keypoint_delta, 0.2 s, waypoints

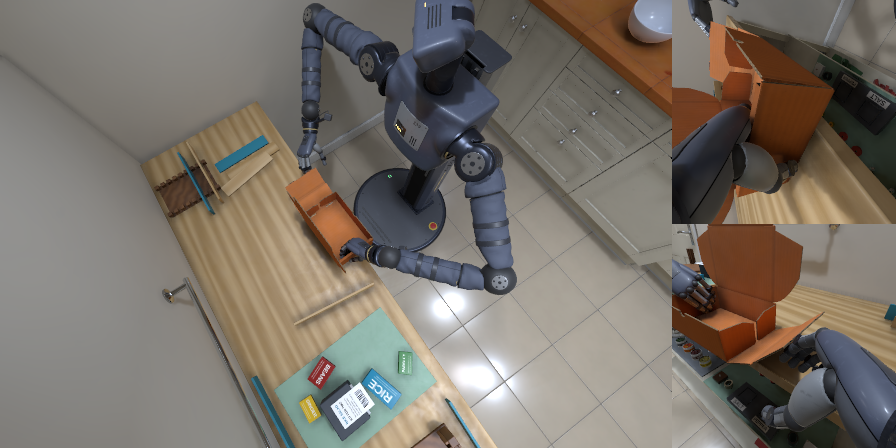R -128 1142 612, 36 77 -52, -59 -24 -77, 60, tips 15 9 125, 21 84 126, 4 84 125, -12 85 122, -28 87 109. L -6 1175 254, -47 83 -30, 44 -7 -89, 3, tips 16 -36 123, 20 -56 124, 4 -54 124, -12 -51 121, -27 -52 109. Base. Camera 1995, -5 95 31, 100 5 0

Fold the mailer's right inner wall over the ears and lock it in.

R497497493504501511504500499t500500500i500501499m500500500r500500500l500500500 L500510497501502503505502495t502472487i500515494m500505497r500503498l500501500 B500500500
